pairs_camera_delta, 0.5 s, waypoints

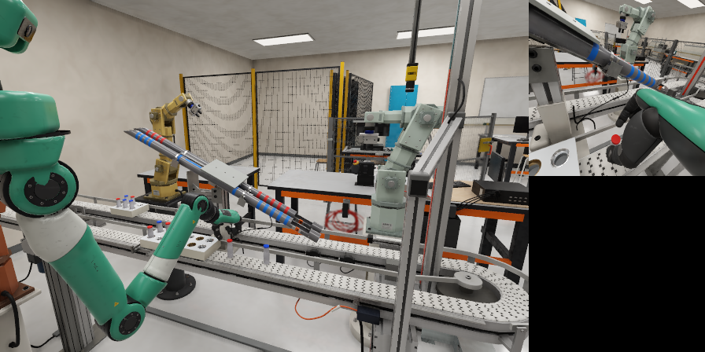R -150 239 1121, -9 78 61, 90 -20 39, 26, tips 22 26 153, 22 90 154, 9 54 93. Camera 1560, -2 -97 -24

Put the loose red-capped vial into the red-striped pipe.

position x=+9 y=+38 z=+13 grip=-7 thumb thumb_x=+0 thumb_y=+5 thumb_z=+0 index index_x=+0 index_y=-4 index_z=+0 middle middle_x=+0 middle_y=+0 middle_z=-1
